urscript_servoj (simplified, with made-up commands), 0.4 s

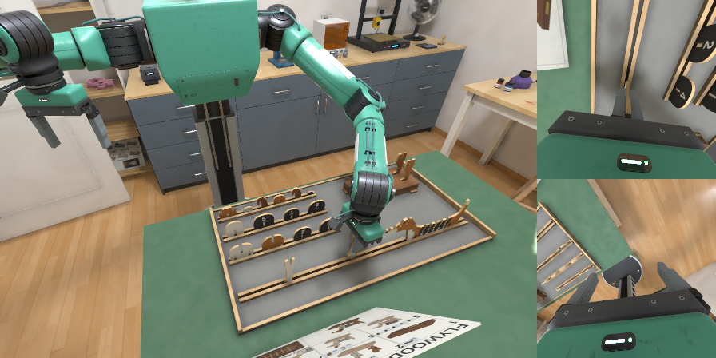R joints 99 74 -82 127 -78 101 -103, 427 -349 390, -1 0 -100, -39 -92 0, 110. L joints 56 29 -63 70 59 -88 -55, 693 237 79, 0 0 -100, -100 -1 0, 6. Torso joints 761. Base. Camera 1040 -106 687, -74 23 -64, 32 95 -3
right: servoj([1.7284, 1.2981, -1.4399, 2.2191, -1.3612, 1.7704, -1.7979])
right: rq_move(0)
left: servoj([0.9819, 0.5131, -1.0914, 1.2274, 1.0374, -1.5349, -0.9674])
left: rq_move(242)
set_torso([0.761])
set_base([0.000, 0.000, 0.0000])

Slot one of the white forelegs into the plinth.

right: servoj([1.7290, 1.2986, -1.4394, 2.2204, -1.3607, 1.7707, -1.7969])
left: servoj([0.9286, 0.6979, -1.0405, 1.4764, 1.0817, -1.5782, -0.9247])
left: rq_move(255)
set_base([0.000, 0.000, -0.0003])
